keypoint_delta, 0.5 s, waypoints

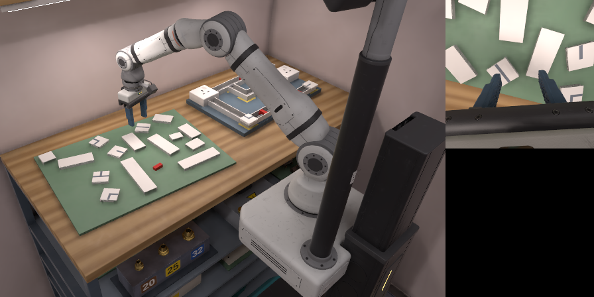R -268 779 1171, 1 100 0, -52 0 -86, 56. Base. Camera 1744, 2 61 79, 100 -4 0

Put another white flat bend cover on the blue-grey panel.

R370512449495500501503500497 B500500500
